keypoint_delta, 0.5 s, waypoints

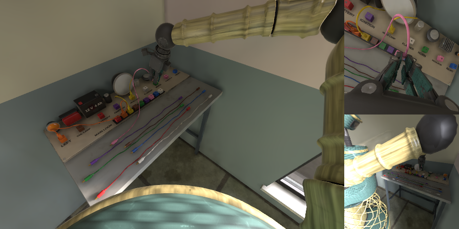R -89 403 625, -30 92 25, 50 -7 86, 11. Base. Camera 567, 0 73 68, 100 0 0

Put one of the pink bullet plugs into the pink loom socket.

R497572485474474542470479518 B500500500
